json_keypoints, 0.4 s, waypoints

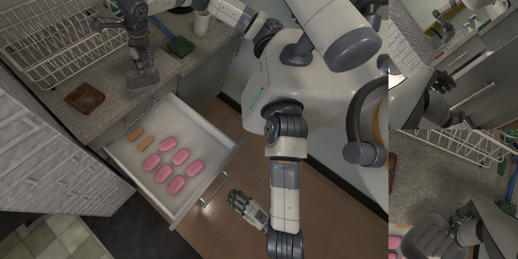R 492 -68 357, -23 42 -88, 44 -76 -48, 0, tips 16 39 124, 20 53 126, 4 51 124, -12 47 121, -27 49 109. L 83 308 83, 56 -44 -70, -56 43 -71, 50, tips 15 -14 125, 21 -79 125, 4 -79 125, -12 -80 122, -28 -81 110. Camera 312 409 878, -4 -45 -89, -100 -6 8
{"right": {"points": [520.0, -118.2, 462.6, 488.0, -60.6, 361.8, 496.9, -75.8, 352.3], "thumb": [16.2, 39.2, 123.7], "index": [20.5, 53.2, 126.2], "middle": [3.7, 50.5, 123.6], "ring": [-12.2, 46.8, 121.3], "little": [-27.5, 49.3, 109.3]}, "left": {"points": [16.3, 360.7, 167.8, 63.6, 322.8, 58.5, 102.8, 292.7, 108.4], "thumb": [14.7, -14.0, 124.5], "index": [21.1, -79.3, 125.2], "middle": [3.9, -79.2, 125.3], "ring": [-12.5, -79.7, 121.9], "little": [-27.8, -81.3, 109.5]}}

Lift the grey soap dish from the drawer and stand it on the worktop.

{"right": {"points": [573.0, -170.5, 460.6, 558.1, -115.0, 354.8, 563.3, -132.6, 346.7], "thumb": [17.2, 72.2, 106.7], "index": [19.1, 29.2, 114.3], "middle": [4.7, 46.5, 121.6], "ring": [-11.5, 43.7, 119.9], "little": [-27.1, 50.0, 109.2]}, "left": {"points": [16.3, 360.6, 167.7, 63.6, 322.7, 58.4, 102.7, 292.6, 108.2], "thumb": [14.9, -13.8, 123.7], "index": [21.1, -79.7, 125.2], "middle": [3.9, -78.9, 125.0], "ring": [-12.4, -79.8, 121.9], "little": [-27.7, -81.2, 109.4]}}
